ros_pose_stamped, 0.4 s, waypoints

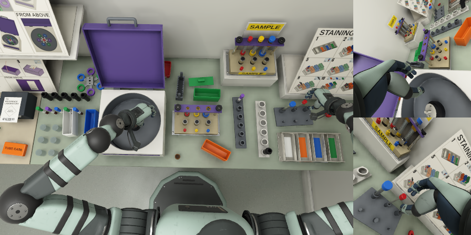R 540 -450 146, 0 1 -100, 100 2 0, 34, tips 13 16 105, 20 63 106, 5 63 105, -9 34 55. L 426 201 214, 0 -1 -100, -78 63 -1, 34, tips 13 -16 104, 20 -63 105, 5 -63 106, -8 -34 55. Base. Camera 228 81 1036, 25 1 -97, 4 -100 0
right_pose: {position: {x: 0.5399, y: -0.4501, z: 0.1464}, orientation: {x: -0.699, y: -0.715, z: -0.006, w: 0.004}}
right_gripper: {position: 0.0337}
right_thumb: {thumb_x: 0.0129, thumb_y: 0.0164, thumb_z: 0.1045}
right_index: {index_x: 0.0195, index_y: 0.0627, index_z: 0.1056}
right_middle: {middle_x: 0.0050, middle_y: 0.0627, middle_z: 0.1050}
right_ring: {ring_x: -0.0085, ring_y: 0.0338, ring_z: 0.0552}
left_pose: {position: {x: 0.4263, y: 0.2007, z: 0.2137}, orientation: {x: 0.430, y: -0.903, z: 0.006, w: 0.003}}
left_gripper: {position: 0.0341}
left_thumb: {thumb_x: 0.0130, thumb_y: -0.0161, thumb_z: 0.1044}
left_index: {index_x: 0.0200, index_y: -0.0627, index_z: 0.1052}
left_middle: {middle_x: 0.0054, middle_y: -0.0628, middle_z: 0.1056}
left_ring: {ring_x: -0.0082, ring_y: -0.0342, ring_z: 0.0551}
base: {forward: 0.0000, left: 0.0000, turn_left: 0.000}

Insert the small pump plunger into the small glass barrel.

right_pose: {position: {x: 0.5488, y: -0.4438, z: 0.1359}, orientation: {x: -0.704, y: -0.710, z: -0.001, w: 0.004}}
right_gripper: {position: 0.0216}
right_thumb: {thumb_x: 0.0130, thumb_y: 0.0209, thumb_z: 0.1045}
right_index: {index_x: 0.0195, index_y: 0.0577, index_z: 0.1056}
right_middle: {middle_x: 0.0049, middle_y: 0.0585, middle_z: 0.1050}
right_ring: {ring_x: -0.0086, ring_y: 0.0338, ring_z: 0.0553}
left_pose: {position: {x: 0.4265, y: 0.2003, z: 0.2143}, orientation: {x: 0.430, y: -0.903, z: 0.006, w: 0.004}}
left_gripper: {position: 0.0345}
left_thumb: {thumb_x: 0.0129, thumb_y: -0.0157, thumb_z: 0.1049}
left_index: {index_x: 0.0199, index_y: -0.0631, index_z: 0.1050}
left_middle: {middle_x: 0.0054, middle_y: -0.0635, middle_z: 0.1054}
left_ring: {ring_x: -0.0081, ring_y: -0.0342, ring_z: 0.0552}
base: {forward: -0.0002, left: 0.0003, turn_left: 0.000}
